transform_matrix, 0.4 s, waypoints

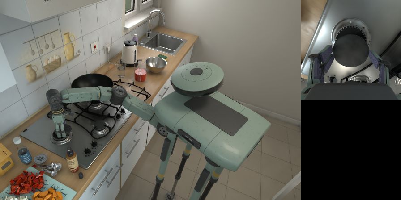R 636 483 982, -2 -1 -100, 83 -55 -1, 93. Base. Camera -252 749 1934, 50 -59 -63, -70 -71 10
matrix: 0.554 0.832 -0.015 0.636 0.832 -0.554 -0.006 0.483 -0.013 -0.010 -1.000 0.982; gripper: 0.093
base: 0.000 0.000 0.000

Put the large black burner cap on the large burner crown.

matrix: 0.555 0.832 -0.003 0.647 0.832 -0.555 0.000 0.500 -0.001 -0.003 -1.000 0.957; gripper: 0.082
